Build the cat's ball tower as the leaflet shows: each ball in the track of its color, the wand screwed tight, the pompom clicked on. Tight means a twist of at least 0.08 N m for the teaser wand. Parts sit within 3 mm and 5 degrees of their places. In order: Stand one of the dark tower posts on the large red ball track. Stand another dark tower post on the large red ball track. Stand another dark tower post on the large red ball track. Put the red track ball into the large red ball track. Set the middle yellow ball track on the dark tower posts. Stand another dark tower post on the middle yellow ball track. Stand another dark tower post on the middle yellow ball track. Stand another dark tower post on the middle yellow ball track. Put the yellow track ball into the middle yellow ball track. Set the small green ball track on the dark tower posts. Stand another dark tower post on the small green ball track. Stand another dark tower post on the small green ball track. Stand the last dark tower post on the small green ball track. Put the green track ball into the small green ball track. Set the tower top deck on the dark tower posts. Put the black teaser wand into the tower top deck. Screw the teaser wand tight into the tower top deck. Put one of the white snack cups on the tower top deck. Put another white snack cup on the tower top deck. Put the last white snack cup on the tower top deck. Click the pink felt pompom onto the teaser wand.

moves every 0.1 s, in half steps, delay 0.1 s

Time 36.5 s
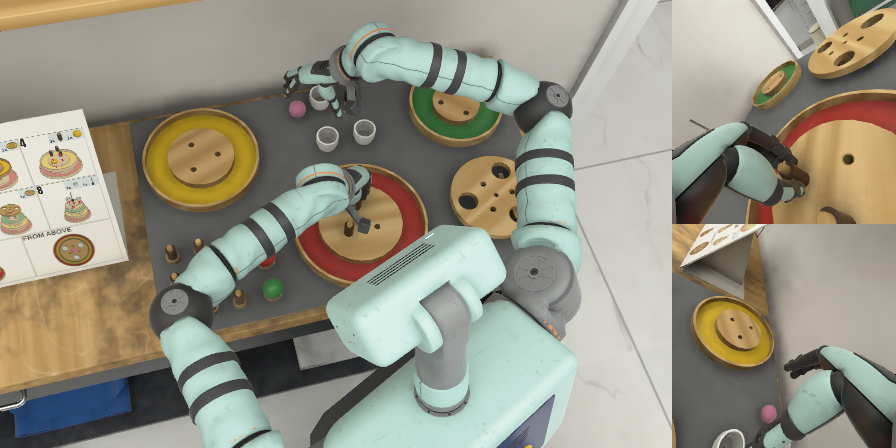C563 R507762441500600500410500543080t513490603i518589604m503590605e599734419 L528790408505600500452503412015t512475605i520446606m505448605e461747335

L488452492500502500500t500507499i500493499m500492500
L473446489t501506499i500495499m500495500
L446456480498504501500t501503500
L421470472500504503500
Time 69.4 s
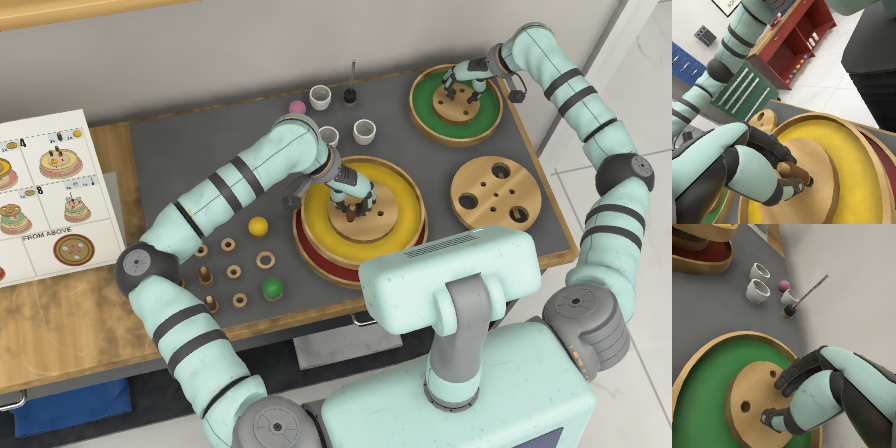C563 R581792468502600499406503533024t512521605i517557605m503558605e635751398 L524775395502600498400502503011t513471604i520446605m505449605e448741348

L499512496
R500496497 L499512496
hold
hold
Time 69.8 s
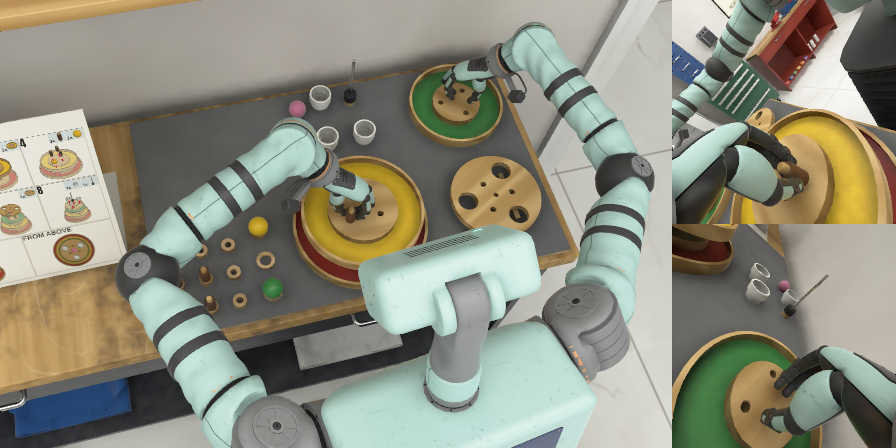C563 R581792468503600499406503533024t512521605i517557605m503558605e635751398 L524778395502600497400502503011t513472604i520446605m505449605e448743348

hold
Lt500496499i500502499m500502499
L499494498t500499500i500501500m500501500
Lt500501500i500499500m500499500
L500492497t500502500i500498500m500498500
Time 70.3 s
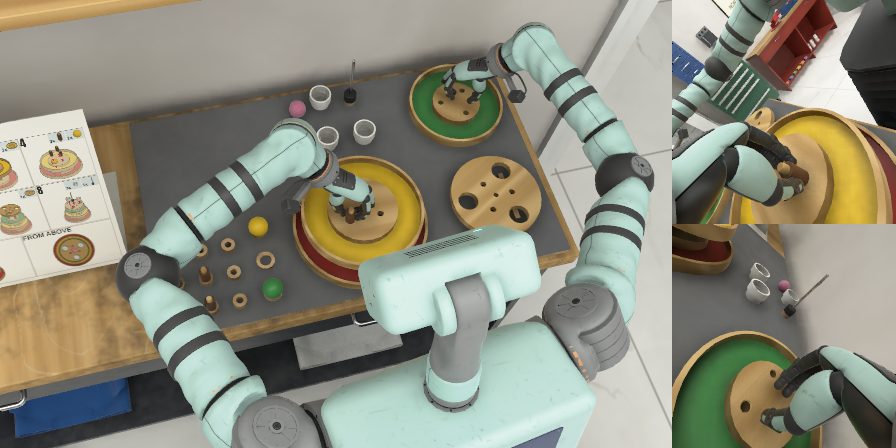C563 R581792468503600499406503533024t512521605i517557605m503558605e635751398 L524778395502600498400502503012t512472605i520446605m505449605e448743348

L499478496t500502500i500497500m500497500
L496464495t500503500i500497500m500497500
L489454493t500507500i500495500m500493500
L475448489i500497500
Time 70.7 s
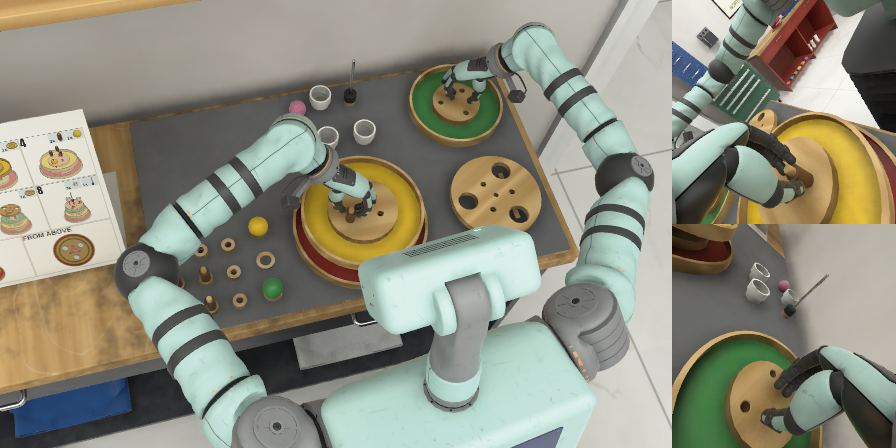C563 R581792468502600499406503533024t512521605i517557605m503558605e635751398 L523774395502600498400502503017t512475605i520443605m505446605e448741348

L448456479
L424468470501500502500
L408482463
L401494461
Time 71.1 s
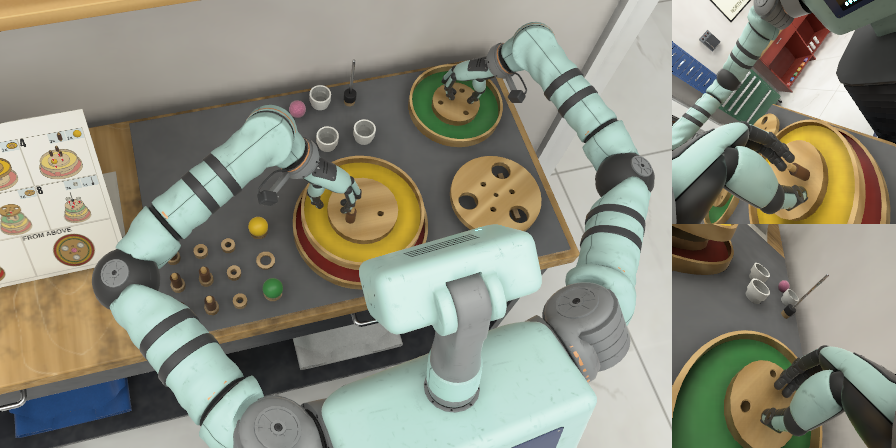C563 R581792468502600499406503533024t512521605i517557605m503558605e635751398 L513765391502600499400502503027t512480605i520440605m505440605e441736342

L400502462
L401510463
L402522462500500503500e459502430
L405532462
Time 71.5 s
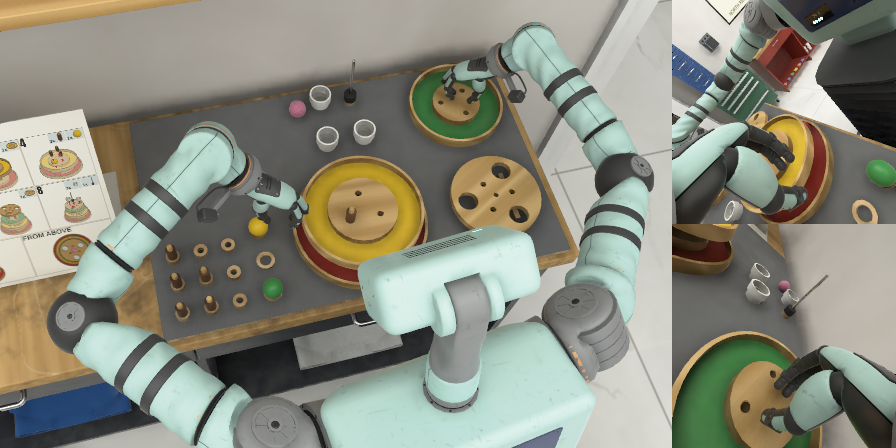C563 R581792468502600499406503533024t512521605i517557605m503558605e635751398 L491765383502600499400502503028t512481605i520440605m505440605e429736327

L409542464
L416550466500502503500
L426552471
L437550475
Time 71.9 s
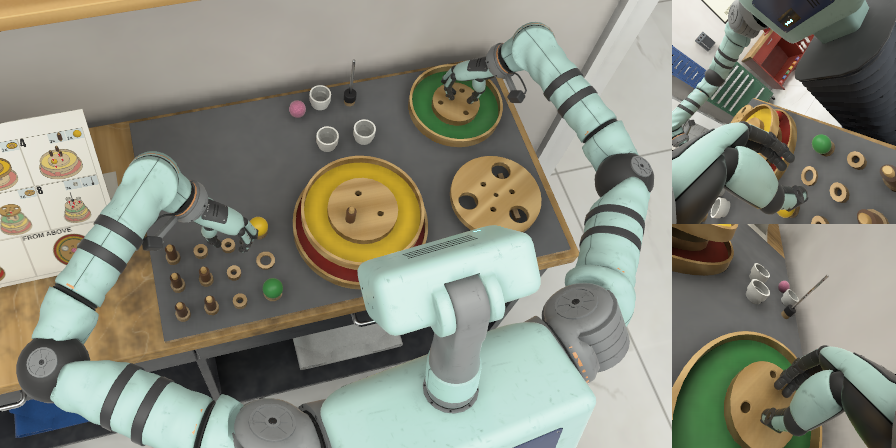C563 R581792468503600499406503533024t512521605i517557605m503558605e635751398 L471775376501600500400501503028t512481605i520440605m505440605e422738312

L456544482
L477536488501500502500
L489520493
hold
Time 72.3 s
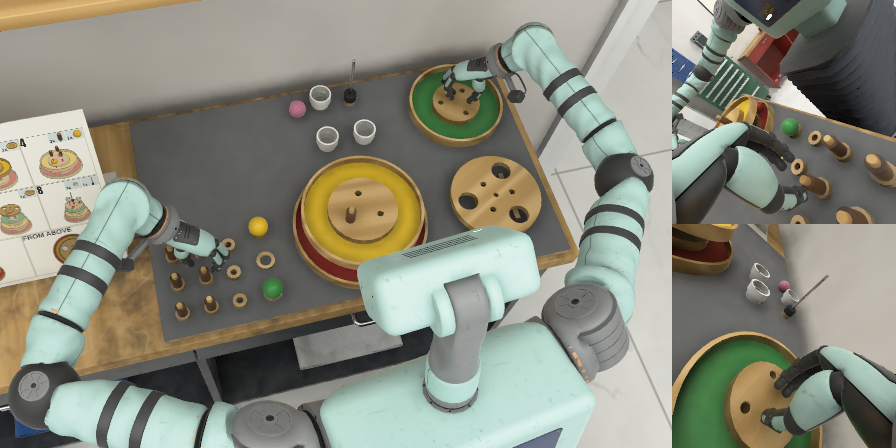C563 R581792468503600499406503533024t512521605i517557605m503558605e635751398 L461785372501600500400501504028t512481605i520440605m505440605e420742305

L502498499
hold
hold
hold
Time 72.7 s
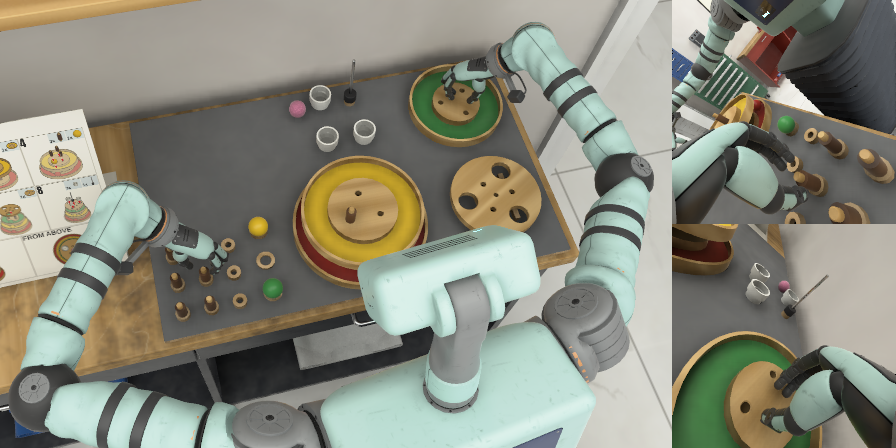C563 R581792468503600499406503533024t512521605i517557605m503558605e635751398 L461786372500600500400500504028t512481605i520440605m505440605e420742305

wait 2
L503498497
hold
L502496499
hold
L500504497t501494500i500505500m500505500
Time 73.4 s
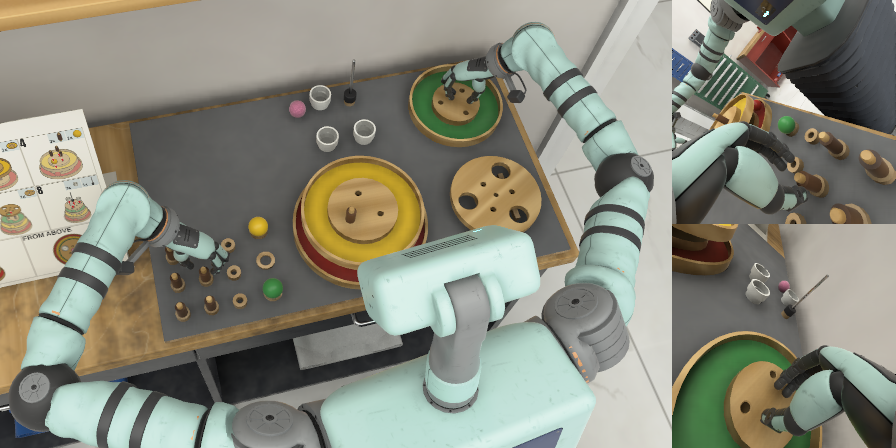C563 R581792468503600499406503533024t512521605i517557605m503558605e635751398 L461786372500600500400500504028t512481605i520440605m505440605e420742305

L500520497
L499530498t500494500i500506500m500505500
L499530498t500495500i500506500m500505500
L502522499t500495500i500506500m500505500
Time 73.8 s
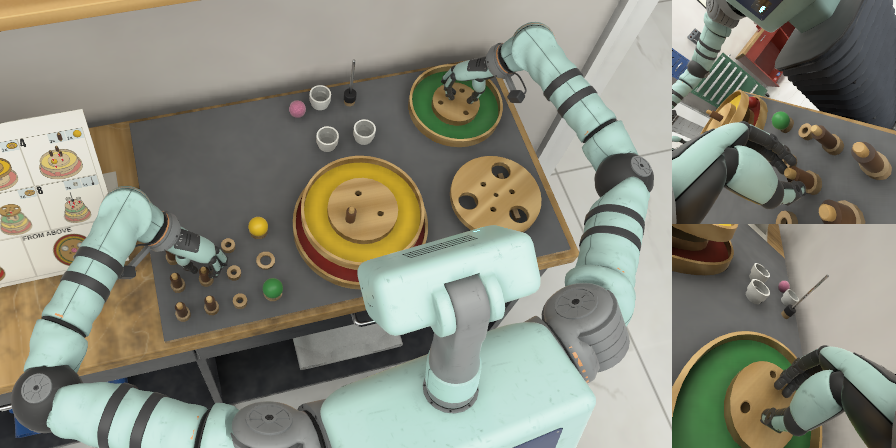C563 R581792468503600499406503533024t512521605i517557605m503558605e635751398 L461791372500600500400500504017t513475605i520446606m505445605e420744305

Lt500495500i500506500m500505500
L500500497t500498499i500502499m500501499
Lt501493498i499503499m500502499
Lt501491497i499504498m500503498
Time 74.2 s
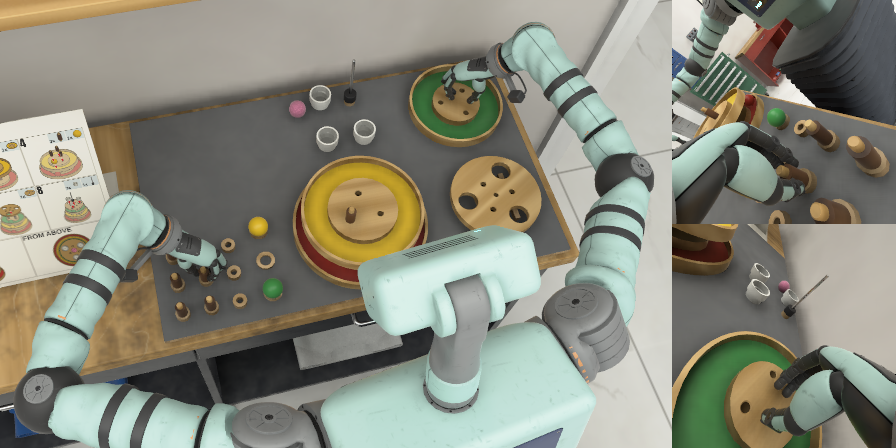C563 R581792468503600499406503533024t512521605i517557605m503558605e635751398 L461793372500600500400500504013t513474605i521449606m505448605e421746305

hold
Lt501491497i499505498m500504498
hold
L502490499
L502478499
L506468500
